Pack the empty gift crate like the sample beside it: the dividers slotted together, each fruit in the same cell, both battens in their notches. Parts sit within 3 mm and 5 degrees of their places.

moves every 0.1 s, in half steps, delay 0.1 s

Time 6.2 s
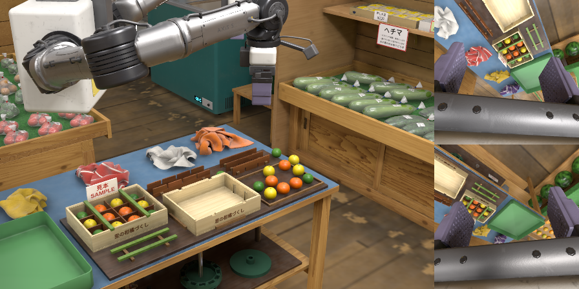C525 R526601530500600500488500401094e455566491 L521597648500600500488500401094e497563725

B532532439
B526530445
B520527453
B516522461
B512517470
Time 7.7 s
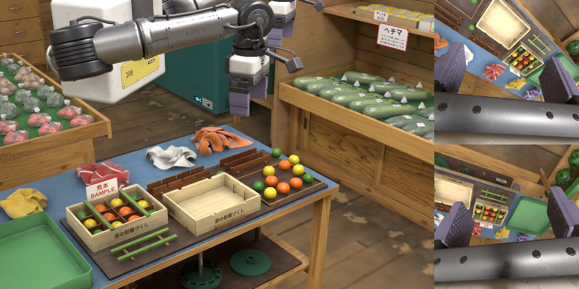C525 R518601517500600500460500409094e439566499 L547598631500600500459500409094e546564712

L476580517500518500500
L469600520500528500460
L466612523500536500460e507552522
L465618525500540500460
L462618525500542500463
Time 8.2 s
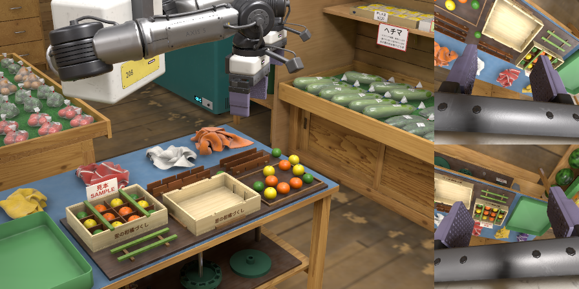C525 R518601517500600500460500409094e439566499 L540622636500600500440500420063e548575717

L462618525499544502500
L464618526500548500500e502558510
L465618525500550500500
L465616525500552500500
L464616526500554500500
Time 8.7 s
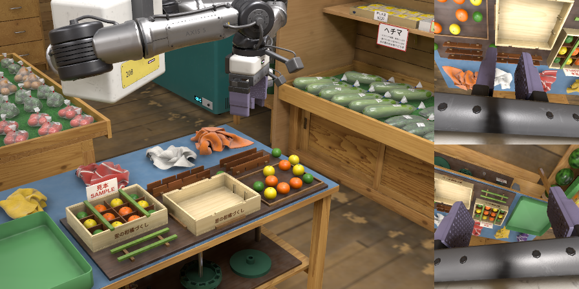C525 R518601517500600500460500409094e439566499 L530654643500600500412500453026e549592721

L464616526500554500500
L464616526500554500500e494562495
L461616527500554500500e496554491
L455612531500554500500
L448608536500554500500
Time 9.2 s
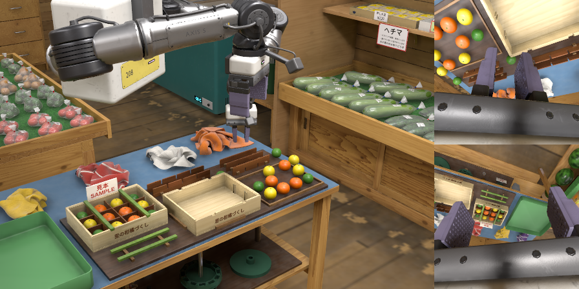C525 R518601517500600500460500409094e439567499 L521683649500600500400500497026e548609720

L440600541500552500500
L433592546500550500500e474572511
L426584552500548500500e462578525
L422576554500544500500e453578534
L429560551500538500500e451568538
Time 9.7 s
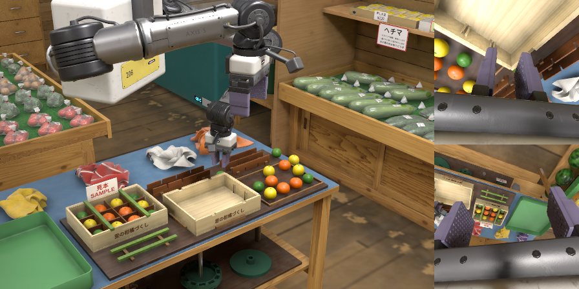C525 R518601517500600500460500409094e439566499 L503713662500600500413500549026e542628722

L438544542500530500500e458552532
L454528532500520500500e466536527
L464520526500514500500e468528526
L457524532500516500500e471526521
L442532538500520500500e462532525
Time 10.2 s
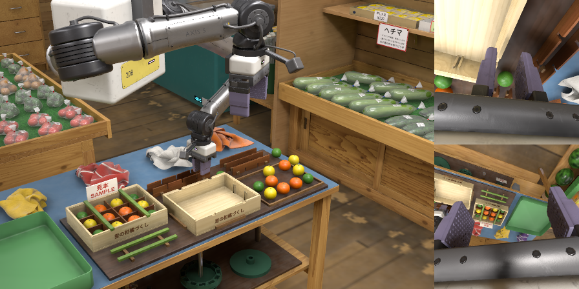C525 R518601517500600500460500409094e439566499 L488724672500600500427500569026e531641731

L435536543500520500500e453536530
L437534544500518500500e458532525
L453526534500512500500e466524523
L471516521500506500500e467516524
L486506509e480508517
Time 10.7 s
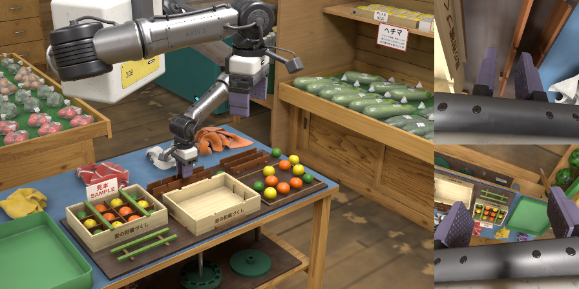C525 R518601517500600500460500409094e439566499 L472733683500600500441500580026e521650737

L496502503
hold
hold
hold
L500514500
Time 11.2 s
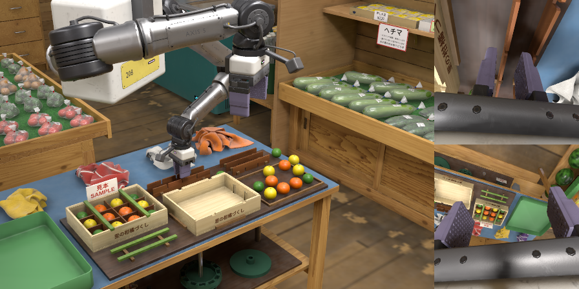C525 R518601517500600500460500409094e439566499 L471734684500600500441500581026e518651739

L500528500
L498534499
L500534500
L500526500
L500518500
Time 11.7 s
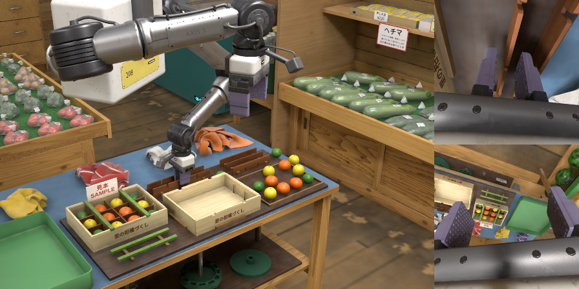C525 R518601517500600500460500409094e439566499 L471741684500600500441500581026e517653737

hold
L500502500
L500500500500500500474
hold
hold
hold
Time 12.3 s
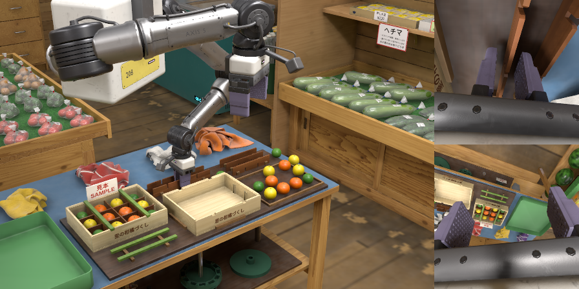C525 R518601517500600500460500409094e439566499 L470743684500600500441500581026e516654737

hold
hold
hold
hold
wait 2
L500482500
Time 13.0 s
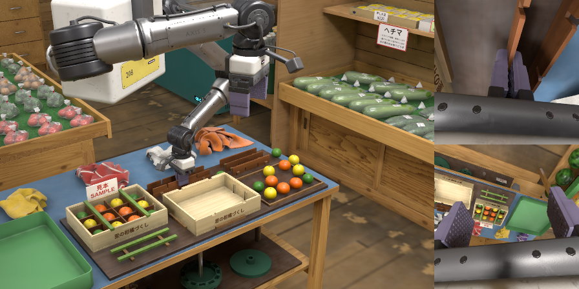C525 R518601517500600500460500409094e439566499 L470743684500600500441500581004e516654737

L500460500
L503436499
L508422493e518470514
L523432469e529476492
L541454442e534488468
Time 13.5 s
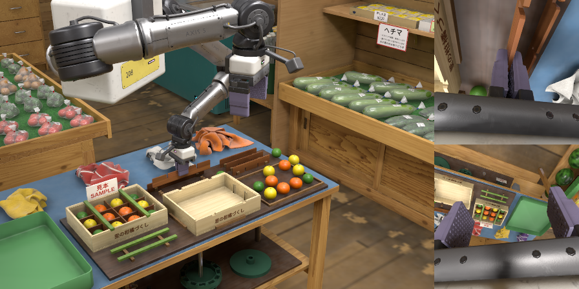C525 R518601517500600500460500409094e439566499 L471730683500600500441500581003e519650740

L560480414e542498441
L575500399e544504424
L581506391e544502415
L579506392e539500416
L571506402e531498424
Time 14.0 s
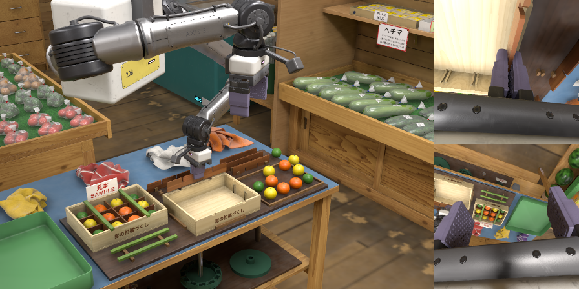C525 R518601517500600500460500409094e439566499 L487725661500600501441499581003e530649724

L560506419e524496436
L544504442498500499500
L527502465
L510500485
hold
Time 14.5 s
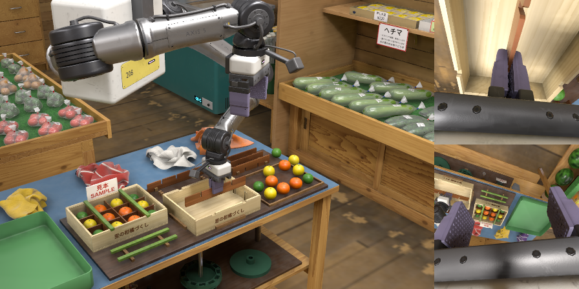C525 R518601517500600500460500409094e439566499 L502726642500600500441500581003e535648709

L500500500
hold
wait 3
L500504500
L500508500
L500514500
